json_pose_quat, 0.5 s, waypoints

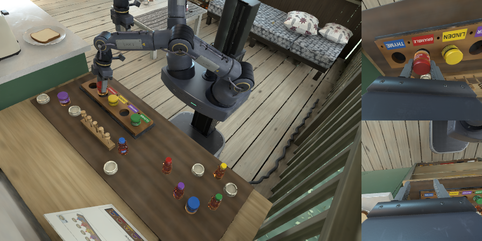R 272 -371 1000, 0 0 -100, -1 100 0, 62. L 494 -269 869, 20 -5 -98, 25 97 0, 43. Base. Camera 888 457 1577, -55 -35 -75, -66 74 13
{"right": {"position": [0.272, -0.371, 1.000], "rotation": [0.002, 0.005, -1.000, 0.000], "gripper": 0.062}, "left": {"position": [0.494, -0.269, 0.869], "rotation": [0.102, 0.126, 0.987, -0.011], "gripper": 0.043}, "base": [0.000, 0.000, 0.000]}

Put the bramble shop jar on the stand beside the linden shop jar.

{"right": {"position": [0.272, -0.369, 1.000], "rotation": [0.001, 0.005, -1.000, 0.000]}, "left": {"position": [0.494, -0.266, 0.867], "gripper": 0.034}}
